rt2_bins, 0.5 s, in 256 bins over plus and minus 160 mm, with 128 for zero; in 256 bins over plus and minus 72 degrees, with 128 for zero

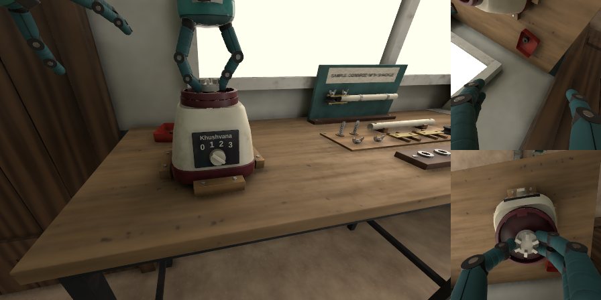R 535 62 173, 0 -1 -100, -18 98 -1, 27, tips 0 -23 145, 12 22 146, -12 21 146. L 554 292 236, 74 -10 -67, -35 79 -50, 126, tips 0 75 145, 12 -74 147, -12 -74 146. Base. Head 4 27. Camera 191 7 206, 89 7 -45, 8 -100 0

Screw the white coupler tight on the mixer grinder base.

0 127 128 128 129 128 30 230 128 128 128 128 128 128 128 128 128 128 128 128 128 128 128 0 128 128 128 128 128 128 128 128 128 128 128 128 128 128
